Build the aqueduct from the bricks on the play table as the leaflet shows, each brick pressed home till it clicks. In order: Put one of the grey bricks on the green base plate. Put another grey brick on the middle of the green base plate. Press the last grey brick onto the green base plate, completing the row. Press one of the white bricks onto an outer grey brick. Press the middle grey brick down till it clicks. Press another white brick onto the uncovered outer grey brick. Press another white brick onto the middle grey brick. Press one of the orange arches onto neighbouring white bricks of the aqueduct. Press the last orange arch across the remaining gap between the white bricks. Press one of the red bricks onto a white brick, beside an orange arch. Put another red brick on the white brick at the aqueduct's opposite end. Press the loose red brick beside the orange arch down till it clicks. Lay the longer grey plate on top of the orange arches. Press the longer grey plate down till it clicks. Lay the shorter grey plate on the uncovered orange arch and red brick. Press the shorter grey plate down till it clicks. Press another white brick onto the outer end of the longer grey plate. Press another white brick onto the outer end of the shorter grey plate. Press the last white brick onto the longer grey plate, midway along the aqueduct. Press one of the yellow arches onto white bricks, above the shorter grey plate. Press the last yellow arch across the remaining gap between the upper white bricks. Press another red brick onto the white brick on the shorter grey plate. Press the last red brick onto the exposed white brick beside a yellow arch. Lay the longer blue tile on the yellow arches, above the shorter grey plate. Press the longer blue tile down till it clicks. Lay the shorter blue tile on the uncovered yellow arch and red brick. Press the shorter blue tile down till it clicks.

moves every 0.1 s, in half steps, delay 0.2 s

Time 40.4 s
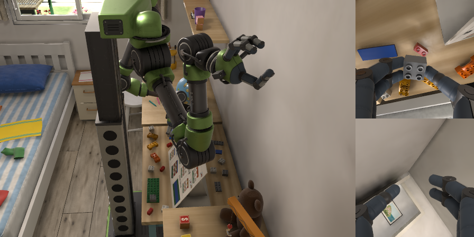C537 R544571401539447425448420530044t500469646i512529646m488529646e518672441 L496798613489599507461502408025t500521644i512479646m488478646e429710620

L457498413500538500500
L462502402499540502500t500476490m500521492
L466506393499542502500
L472510376497544501500
L472514361498550499500
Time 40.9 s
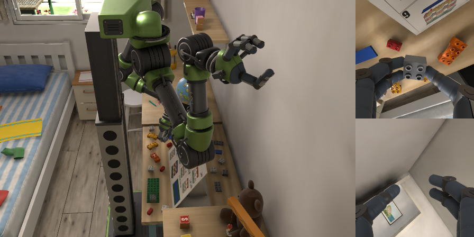C537 R544571402539447425448420530044t500469646i512529646m488529646e518672441 L487797598491599510440503420025t500521644i512479646m488478646e431709642

L472516346497552501500
L471518338499554502500
L470520336499554502500
L472520337500554500500
L474522337498554499500
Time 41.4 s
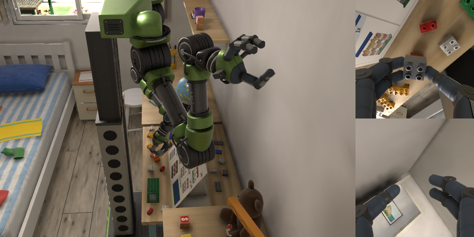C537 R545571402539447425448420530044t500469646i512529646m488529646e518672441 L482800571495599513416503445025t500521644i512479646m488478646e457717644

L475524338498554499500
L478530352498548499500
L480534371500542500500
L486540408500530500500
L491542441497520501500
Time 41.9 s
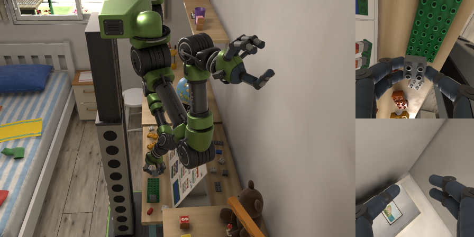C537 R545571401539447425448420530044t500469646i512529646m488529646e518672441 L477806538501599514402504480025t500521644i512479646m488478646e473719612

L494532473497510501500
L496518489
hold
hold
hold
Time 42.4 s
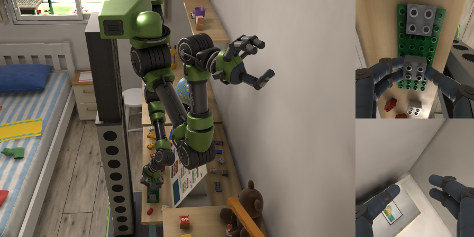C537 R545571401539447425448420530044t500469646i512529646m488529646e518672441 L475813525503599513400504495025t500521644i512479646m488478646e476714592

hold
hold
hold
L499500502
hold
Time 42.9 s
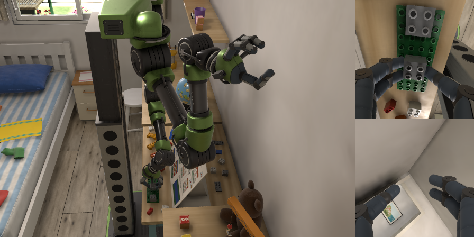C537 R545571401539447425448420530044t500469646i512529646m488529646e518672441 L475813524503599513400504495025t500521644i512479646m488478646e476714592

Lt500477491
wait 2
L499504502501502498500
L499506502
L499508502
L497508501
L497508501
